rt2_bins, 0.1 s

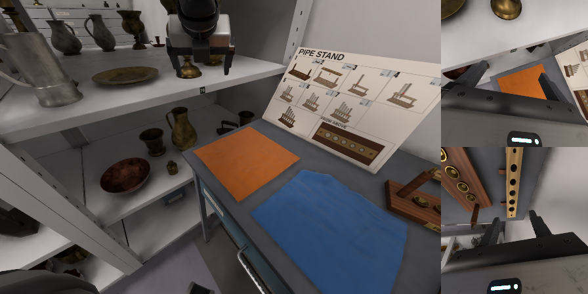R 532 -555 992, 0 -37 -93, 96 -27 11, 60. L 517 198 1090, 58 25 -78, 39 -92 0, 110. Base. Camera 121 26 1192, 73 23 -64, 30 -95 0

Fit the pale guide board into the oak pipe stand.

0 129 121 114 128 123 114 115 128 128 128 128 128 128 0 128 128 128
